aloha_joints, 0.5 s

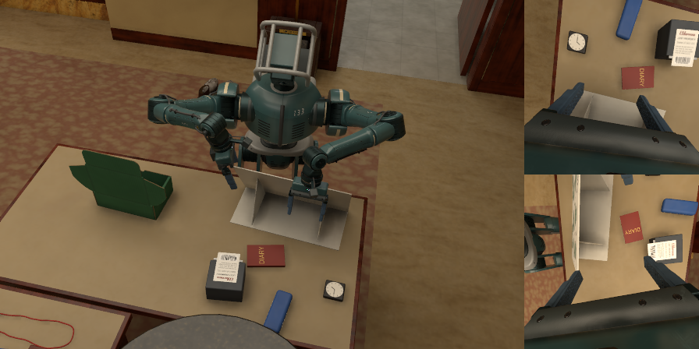R joints 122 40 -91 88 126 -97 -39, 444 -143 327, -3 27 -96, 100 7 -1, 110. L joints 123 28 -109 93 -74 76 -129, 515 99 227, 27 -5 -96, -18 -98 0, 94. Torso joints 313. Base. Camera 1557 -1 1470, -70 -3 -72, -7 100 2
[2.146, 0.493, -1.905, 1.632, -1.290, 1.326, -2.255, 0.86, 2.127, 0.691, -1.595, 1.536, 2.192, -1.700, -0.685, 1.00, 0.313, 0.000, 0.000, 0.000]

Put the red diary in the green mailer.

[2.147, 0.491, -1.905, 1.632, -1.290, 1.327, -2.254, 0.86, 2.127, 0.693, -1.594, 1.538, 2.192, -1.700, -0.685, 1.00, 0.313, 0.008, 0.024, 0.010]
